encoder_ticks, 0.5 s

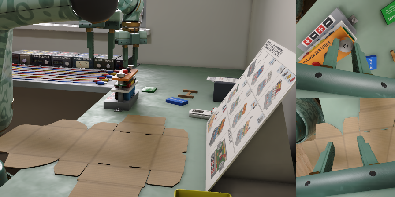R joints 111 43 -79 124 -120 125 151, 410 -155 205, 0 0 -100, 93 -36 1, 44. L joints 134 15 -133 87 146 -72 172, 563 107 129, 1 -2 -100, 98 19 0, 25. Torso joints 221. Base. Camera 240 -1140 352, 29 92 -26, 96 -29 3
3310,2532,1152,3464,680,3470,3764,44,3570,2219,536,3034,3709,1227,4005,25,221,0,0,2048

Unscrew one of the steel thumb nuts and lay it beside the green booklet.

3310,2532,1153,3464,680,3469,3764,44,3540,2244,590,3036,3668,1180,3831,44,220,0,0,2048
